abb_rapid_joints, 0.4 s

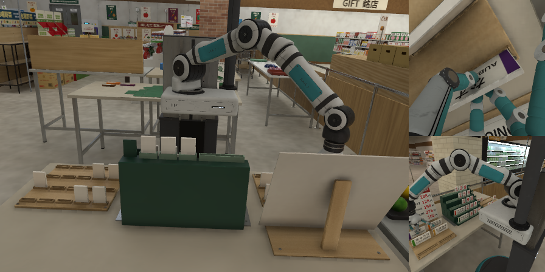R joints -47 59 70 0 51 47, 517 482 44, 0 0 -100, 100 0 0, 6, tips 0 -11 146, 108 -35 133, 7 9 146, -7 9 147, -108 -35 134. Torso joints 714. Base. Camera 1388 75 531, -94 1 -34, -1 100 4
MoveAbsJ [-46.5,58.7,70.0,-0.2,51.3,46.5], vmax, fine, tool0;
g_MoveTo 5.7;
Set_thumb [0.0,-10.6,146.3];
Set_index [108.4,-35.2,133.3];
Set_middle [6.5,8.8,146.3];
Set_ring [-6.6,8.7,146.9];
Set_little [-107.7,-35.1,133.9];
Set_torso [713.6];
Set_base [0.0,0.0,0.0];

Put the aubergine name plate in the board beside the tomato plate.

MoveAbsJ [-46.4,54.2,71.7,-0.2,54.1,46.3], vmax, fine, tool0;
g_MoveTo 0.0;
Set_thumb [0.0,-0.8,140.7];
Set_index [100.7,-32.6,139.7];
Set_middle [1.5,1.8,142.2];
Set_ring [-1.2,1.1,141.6];
Set_little [-98.4,-31.8,140.7];
